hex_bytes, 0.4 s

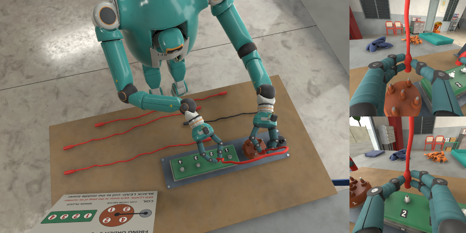R 171 781 110, 48 20 -85, -87 -1 -50, 9, tips 0 -13 145, 12 13 146, -12 11 146. L 355 763 141, -12 18 -98, -99 1 13, 9, tips 0 14 144, 12 -12 146, -12 -11 146. Base. Camera 951, 1 94 34, 100 -1 0

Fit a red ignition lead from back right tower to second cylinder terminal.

7797CD7F37F57E57C9FFF80080080080080080080080080077282D80B8047EE816FFF800800800800800800800800800800800800
